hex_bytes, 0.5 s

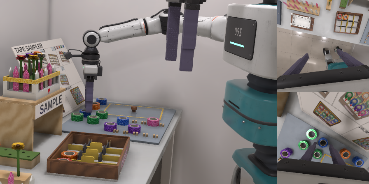R -162 414 1574, 0 100 0, -16 0 99, 57. L 91 121 897, 0 100 0, -14 0 99, 128. Camera 458, 1 21 98, 100 -6 0

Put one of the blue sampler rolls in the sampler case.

7FE8008247EB81E7FFB51800800800800800800000
